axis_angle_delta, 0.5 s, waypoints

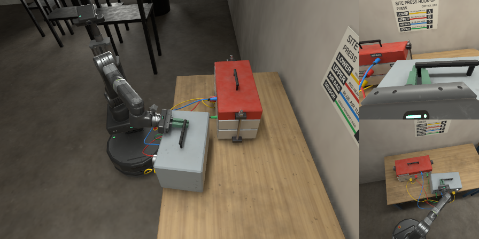R 657 409 1068, 30 94 -16, 95 -30 0, 10. Base. Camera 1298 328 1800, -68 6 -73, 20 98 -10

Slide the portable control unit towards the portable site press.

position: 0.3 -0.5 1.4; rotation: 0.63 -0.34 -0.70 0.8; gripper: 0.0
base: 0.1 0.1 0.1
